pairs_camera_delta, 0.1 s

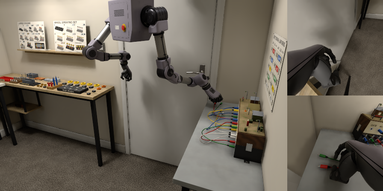R 546 43 1563, 23 72 65, 73 32 -61, 10, tips 15 29 108, 22 64 109, 5 44 74, -11 40 66, -27 38 59. L -167 -131 1794, -38 92 7, -73 -26 -64, 11, tips 15 -28 108, 22 -64 110, 5 -44 74, -11 -40 66, -27 -38 59. Base. Camera 646, -3 -93 -35

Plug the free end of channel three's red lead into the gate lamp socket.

R: position x=+2 y=+10 z=+10 rotation rx=+0.0 ry=+0.9 rz=+0.4 thumb thumb_x=+0 thumb_y=+0 thumb_z=+0 index index_x=+0 index_y=+0 index_z=+0 middle middle_x=+0 middle_y=+0 middle_z=-1 ring ring_x=+0 ring_y=+0 ring_z=+0 little little_x=+0 little_y=+0 little_z=+0 | L: position x=+0 y=+0 z=+0 grip=+1 thumb thumb_x=-1 thumb_y=+0 thumb_z=+0 index index_x=+0 index_y=+0 index_z=+0 middle middle_x=+0 middle_y=+0 middle_z=-1 ring ring_x=+0 ring_y=-1 ring_z=-1 little little_x=+0 little_y=+0 little_z=+0 | base forward=+0 left=+0 turn_left=+0.0
